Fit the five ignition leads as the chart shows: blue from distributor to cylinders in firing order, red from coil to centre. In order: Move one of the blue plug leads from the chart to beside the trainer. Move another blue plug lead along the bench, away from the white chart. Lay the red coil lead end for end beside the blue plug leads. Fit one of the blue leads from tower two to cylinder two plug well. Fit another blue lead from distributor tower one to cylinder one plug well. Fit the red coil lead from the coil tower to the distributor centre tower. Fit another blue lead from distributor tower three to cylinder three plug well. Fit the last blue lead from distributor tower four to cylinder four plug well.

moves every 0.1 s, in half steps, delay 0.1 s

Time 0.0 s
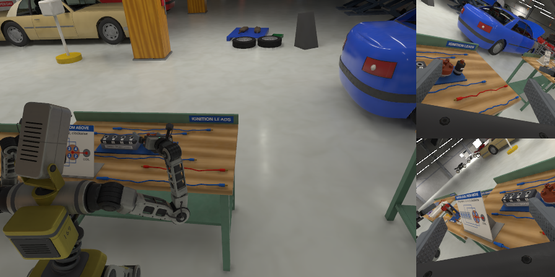C533 R418660503436507576572541557110e452727447 L321656514578507562562475426110e245715484

hold
L502502501
L507506504498502503500
L515512509496506507500
L527520514494508513500
L536528517493512519500e521486522
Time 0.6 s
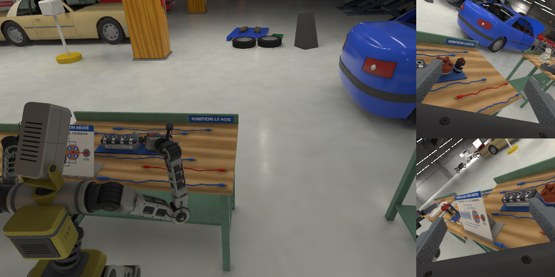C533 R418660503436507576572541557110e452727447 L323657515579510561561476425110e245715485

L547538519492516525500e528484527
L556550520489518530500e531480530
L564560518490520536500
L568570515491524541500
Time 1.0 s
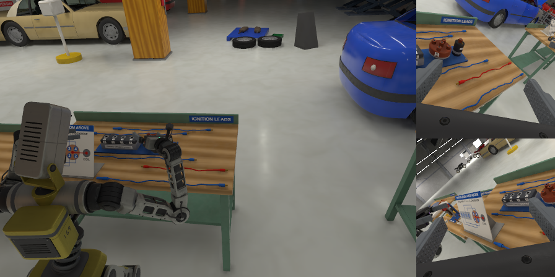C533 R418660503436507576572541557110e452727447 L333666520581529550556481419110e251711490

L566578510490528548500
L562588505491530553500e543456533
L557594502493530554500e541452529
L544596501493528557500e544452527
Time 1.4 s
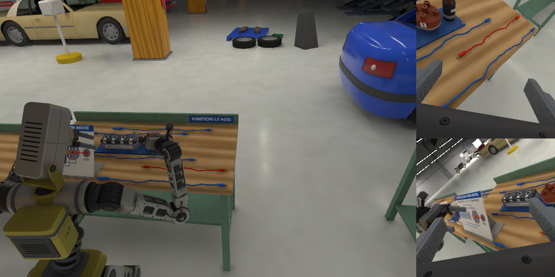C533 R418660503436507576572541557110e452727447 L348683522573561530543493410110e260704498

L529596502496528561500e550448526
L514592504496528561500e546448521
L499584509497526559500e542448516
L484574514497522555500e544450513
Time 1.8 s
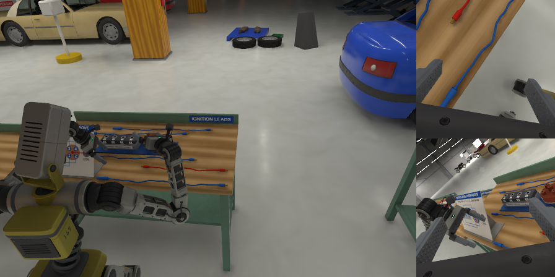C533 R418660503436507576572541557110e452727447 L356705523543589514522505403110e271693503

L473562517498518553500e537452508
L467548520499514548500e536458506
Re498502499 L463534522499510544500e531462503
L464524520499508537500e529468502
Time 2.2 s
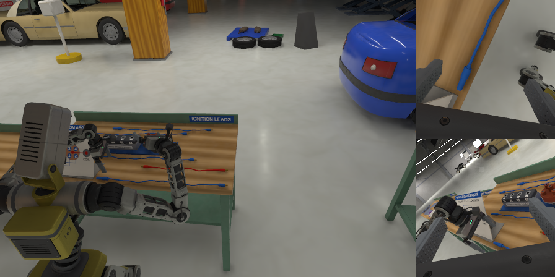C533 R418660503436507576572541557110e452727447 L350719526506599508504508400110e279682505

L468516518498506529500e523474500
L475508515501504522500e519476500
L481504512501502514500e510484499
L491500506500500507500
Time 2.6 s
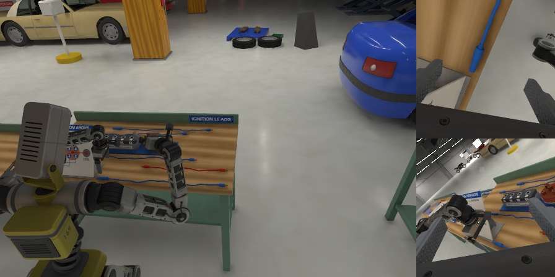C533 R418660503436507576572541557110e452727447 L343723531483598508498508400110e284676505

hold
L500500500
hold
hold
hold
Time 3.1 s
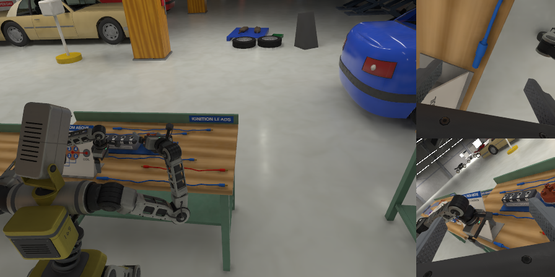C533 R418660503436507576572541557110e452727447 L342723531479598508498508400110e285675505

R499500502
R497502505500498496500
R495504511501498491500
R492506516500496488500e503490511
R490508520500496484500e504486516
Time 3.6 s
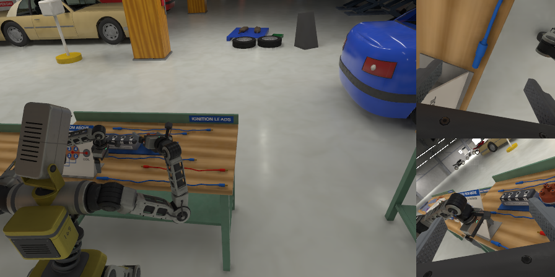C533 R417660504435510575573538558110e453726447 L342723531480598508498508400110e285675505

R489510526501494479500e507482516
R489514530500494477500e510478515
R486516534501492472500e511476516
R485520536502492471500e510476518
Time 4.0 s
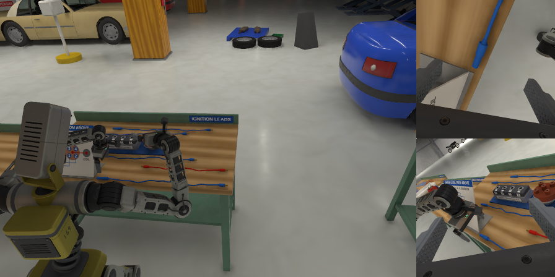C533 R415663510434519573575527561110e454722451 L342723531480598508498508400110e285675505

R487526537499492467500e513470517
R489530540500492462500e513466517
R496534542499490460500e514462516
R500540542498490457500e513462513
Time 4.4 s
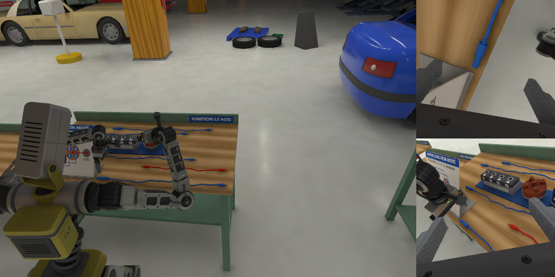C533 R412669519437538568574505567110e457715455 L342723531479598508498508400110e285675505

R506546541496490456500
R514550539495490455500
R523554535494490452500e514458504
R534556532492490451500e514460499
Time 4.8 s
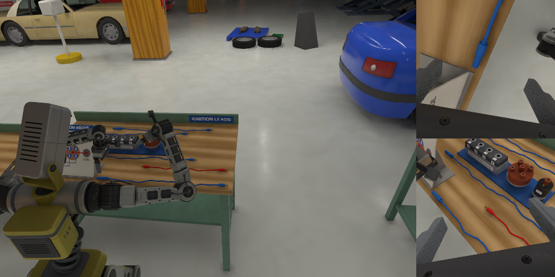C533 R414680528449561561566482573110e460706457 L342723531479598508498508400110e285675505

R547558526490490452500e514458497
R556558520487490452500e514462492
R566556514486492454500e513464489
R575556508483492455500e513466487
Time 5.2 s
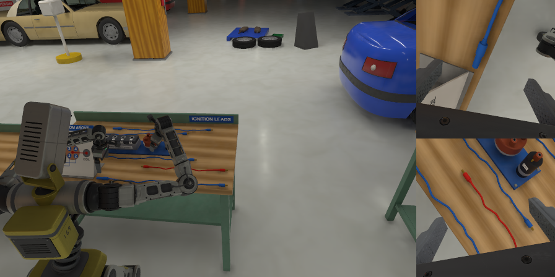C533 R425693534471581551550467580110e463697457 L342723531480598508498508400110e285675505

R583554499480492455500e512468484
R586550489478492459500e511470481
R589546484478494463500e509472485
R591542478478496468500e510476480
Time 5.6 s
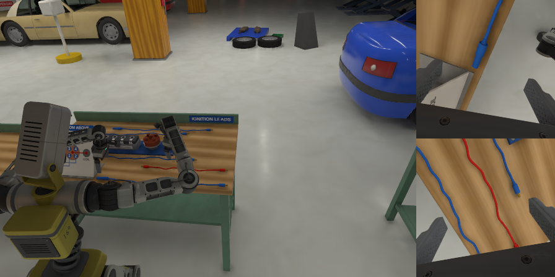C533 R443705533497593537533466588110e465690454 L342723531480598508498508400110e285675505

R589538470475496471500e509478482
R585534465476496474500e507484481
R578530463476496478500e508486479
R572528462476498481500e506486483
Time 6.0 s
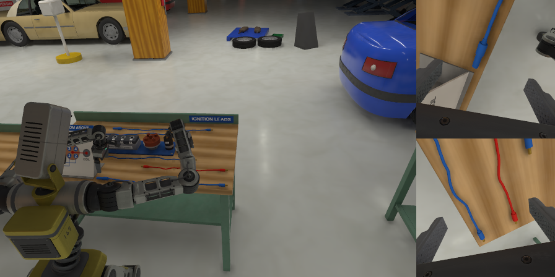C533 R463713526516597519524477594110e467685450 L342723531480598508498508400110e285675505

R565522462480498483500e506492483
R555518463482498487500e507492485
R547516465485500491500e504494486
R538512472486500492500e503498490
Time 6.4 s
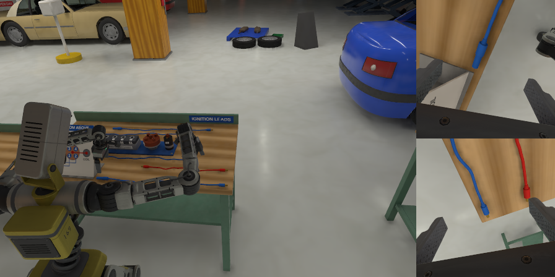C533 R477718518527596505521489597110e468683446 L342723531480598508498508400110e285675505

R530510478490500494500e503498495
R518506485492500498500e503498495
R510504492e501498498
R504500498498500499500e501498498
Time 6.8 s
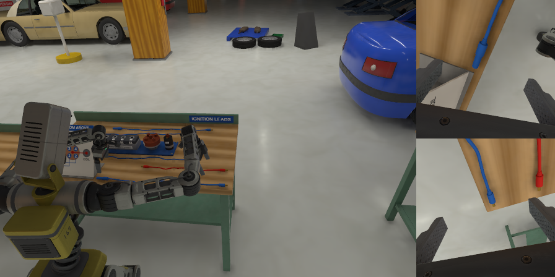C533 R482720513530595498520496598110e469682444 L342723531480598508498508400110e285675505

R500500500
hold
hold
R511522502497496493460 L502520504497504512460e524494498
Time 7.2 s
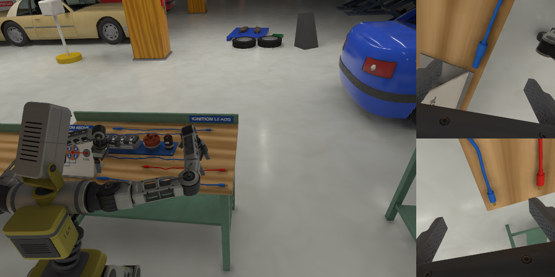C533 R482720513531595497520496598110e469682444 L342723531480598508498508400110e285675505

R523544505497492486460 L508538507495508523460e547492496
R531554507496492484460 L510542511495508523460e559494496
R529552506493492484475 L510542511495508523475e559498491
R528552508493492484500 L507542511495510523500e562512491
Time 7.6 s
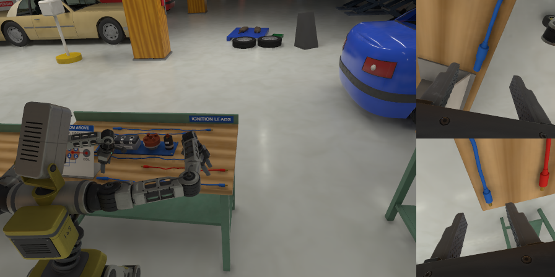C533 R488729514540592496515498599044e469683444 L344730533465594506492503400053e294674505

R528548508495492485500 L510540511496510521500e558520489
R517528503496496491500 L506524506499506513500e535518493
R503508502 Le513504498
R498500499501500498500
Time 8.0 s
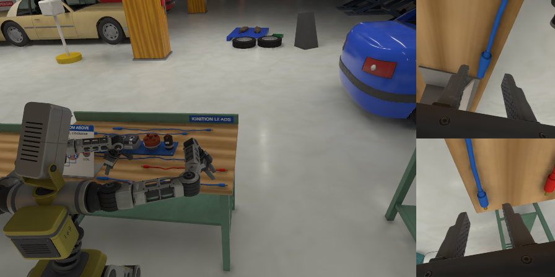C533 R492737515548588494511501599045e468685446 L345737535454588506486500401045e305677503

hold
hold
R516522496500502500491 L486524503500500500492
R531544491500502500481 L471548506500500500483
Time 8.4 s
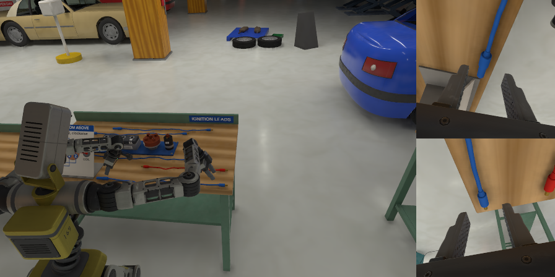C533 R492738515548587495511500599045e468685446 L345738535454589507486500401045e305677503

R537552490500502500500 L466556505
R534548490500502500500 L469548505
R526540492500502500500 L477540503
R516530496 L486530501
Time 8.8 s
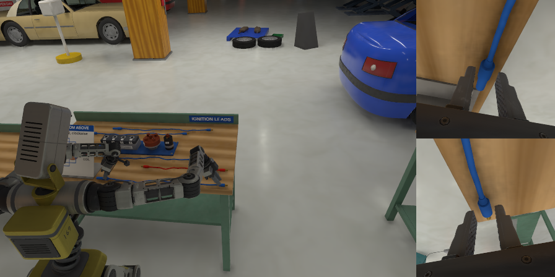C533 R500749513548587493513500599026e468687445 L338749536454588507486500401028e300682504

R511524497 L490524501
R508520498 L492520502
R504512500 L495512501
R503508499500500500474 L495510501500500500472
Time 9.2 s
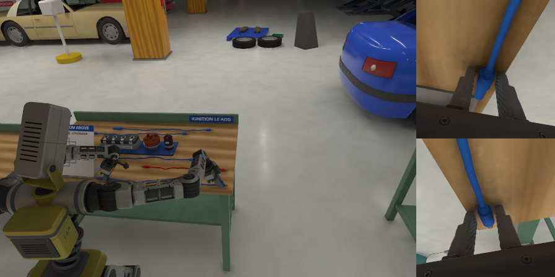C533 R502753512548587494513500599026e468688446 L336753536454589507486500401028e298684504

R503508499
R503508502 L496510502
hold
hold
